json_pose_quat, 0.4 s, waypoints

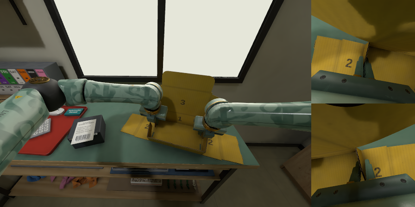R 600 -106 20, 38 1 -92, 0 -100 -1, 14. L 604 116 38, 34 -2 -94, -6 -100 0, 3. Base. Head 14 38. Camera 215 21 458, 77 19 -61, 24 -97 0
{"right": {"position": [0.600, -0.106, 0.020], "rotation": [0.004, -0.981, 0.002, -0.195], "gripper": 0.014}, "left": {"position": [0.604, 0.116, 0.038], "rotation": [0.005, 0.985, -0.029, 0.171], "gripper": 0.003}, "base": [0.000, 0.000, 0.000], "head": [0.245, 0.664]}

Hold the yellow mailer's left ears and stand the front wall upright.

{"right": {"position": [0.602, -0.106, 0.019], "rotation": [0.004, -0.981, 0.003, -0.193]}, "left": {"position": [0.605, 0.115, 0.008], "rotation": [0.007, 0.986, -0.031, 0.162], "gripper": 0.004}}
